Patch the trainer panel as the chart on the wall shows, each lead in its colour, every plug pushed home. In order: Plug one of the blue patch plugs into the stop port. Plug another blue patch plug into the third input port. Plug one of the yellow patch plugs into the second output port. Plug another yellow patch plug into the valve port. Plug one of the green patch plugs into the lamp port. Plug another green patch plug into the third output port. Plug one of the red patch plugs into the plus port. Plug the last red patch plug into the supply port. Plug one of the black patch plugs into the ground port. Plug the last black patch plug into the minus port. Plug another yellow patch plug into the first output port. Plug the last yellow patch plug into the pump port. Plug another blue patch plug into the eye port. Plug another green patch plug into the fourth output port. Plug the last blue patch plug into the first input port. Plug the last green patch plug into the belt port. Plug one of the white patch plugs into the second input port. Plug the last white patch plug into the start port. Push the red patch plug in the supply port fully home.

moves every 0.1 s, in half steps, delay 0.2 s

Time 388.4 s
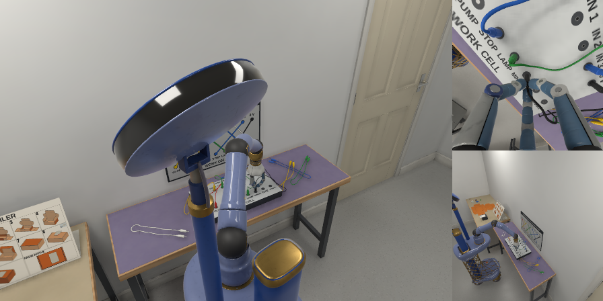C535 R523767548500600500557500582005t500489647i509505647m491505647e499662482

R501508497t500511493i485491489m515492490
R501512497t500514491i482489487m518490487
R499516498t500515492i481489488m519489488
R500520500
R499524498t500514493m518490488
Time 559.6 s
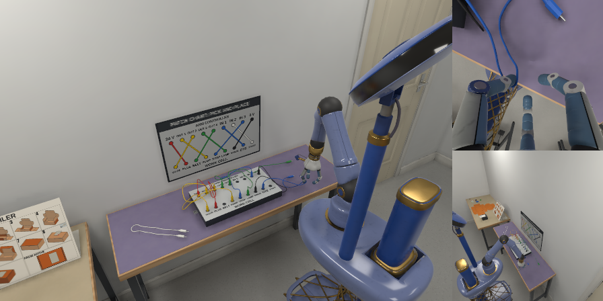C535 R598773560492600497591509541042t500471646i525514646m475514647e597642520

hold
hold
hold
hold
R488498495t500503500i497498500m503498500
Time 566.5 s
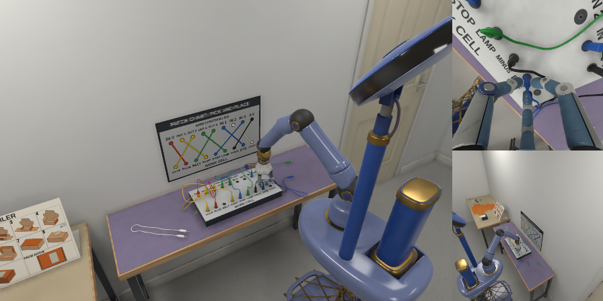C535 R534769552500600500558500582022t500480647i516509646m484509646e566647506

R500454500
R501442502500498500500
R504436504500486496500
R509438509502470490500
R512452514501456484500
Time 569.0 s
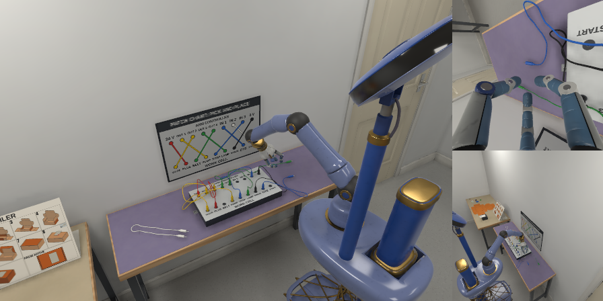C535 R557752576558580517420553527027t500479646i519511647m481511646e564656515

R527570518470460472500
R525580514479472479500
R521578510487482488500
R514560506495492494500
R510542502
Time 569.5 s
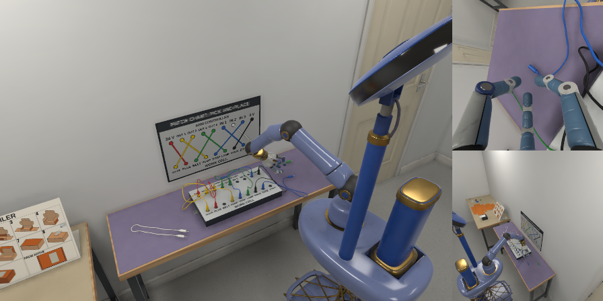C535 R564767581569569520432572485027t500479646i519511647m481511646e560670522

R504520500
R502506499
hold
hold
hold
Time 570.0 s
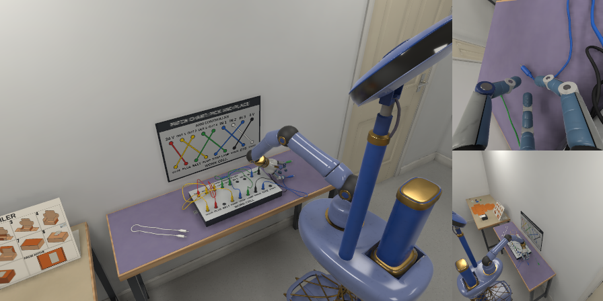C535 R566777582571568520435574481027t500479646i519511647m481511646e558677525

R524506508499500503500
R548514516498500505500
R554526518498500505500
R543534514498500505500
R528534506
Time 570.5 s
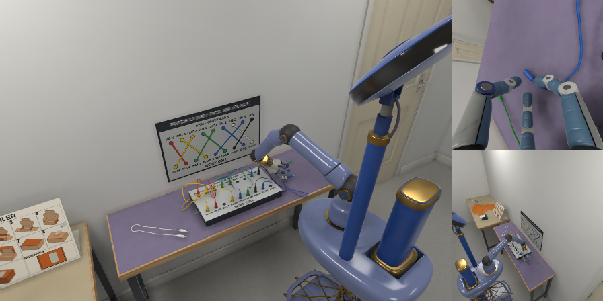C535 R572779584569569520433572481027t500479646i519511647m481511646e560676526

R515528504
R505516502
Ri500501500
R503504501m500502501
hold
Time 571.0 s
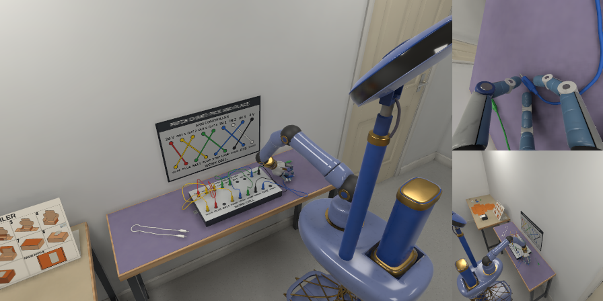C535 R577786586568571519432571480025t500479646i519508646m482509646e562679529

Ri500504500m500503501
Ri500504501
Rm500504501
Ri499505501m500504502
Rt500502500i498503501m502502501
R503506501t500504500i493499501m506498501
R504506500t500504500i491497500m504499500
R504508500t500505500i496500500m505499500
Rt500504500i496500500m505500500
R500506500t500504500i500502501m500503501
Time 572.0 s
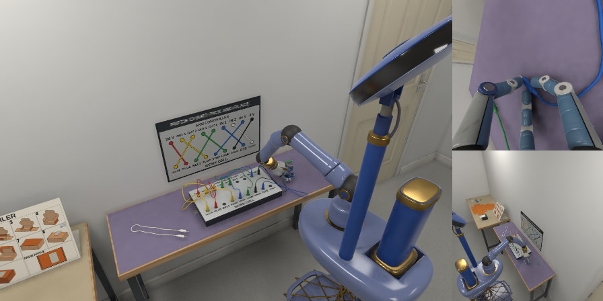C535 R578786586568571519432571480015t500483646i513506646m486506646e562679529

Rt500501499i497501499m503502499
R503506501t500503498i493499497m506500497
R503504501t500503498i492499497m508499497
R503494501t500504498
R502482499t500503499
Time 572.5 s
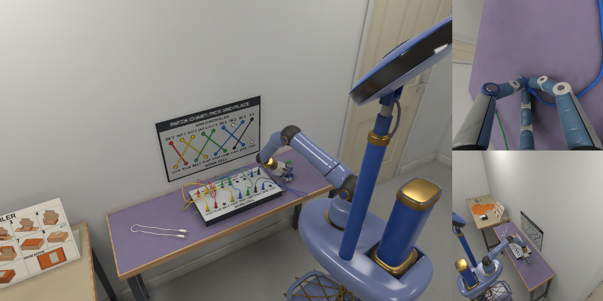C535 R578787586568571520432571480010t500487645i512504645m487504645e562679530

R500470500i493499497
R500460500
R500444500
R500434500
R499454498
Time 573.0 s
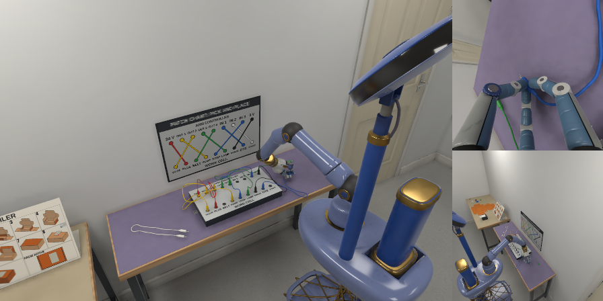C535 R578781586568571520432570480008t500490644i512504645m487504646e563675528

hold
R500498500
hold
R500492500
R498460501
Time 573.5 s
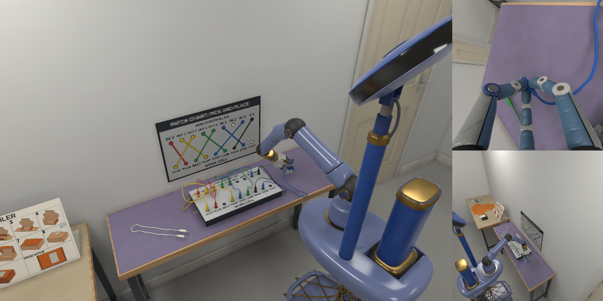C535 R578772586568571520432571480008t500490644i512504645m487504646e565669526

R496422500503500501500
R486390494510506511500
R471380492519512520500
R453398488529518530500
R436422483535524538500
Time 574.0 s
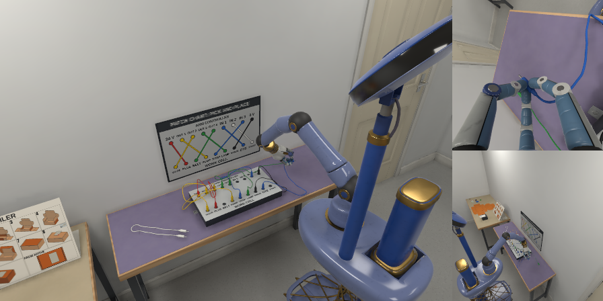C535 R576758586566572521430569483008t500490644i512504645m487504646e568659521

R423448480535528543500
R416466480533528544500
R411480480530528546500
R409486479528528546500
R405494476526528547500
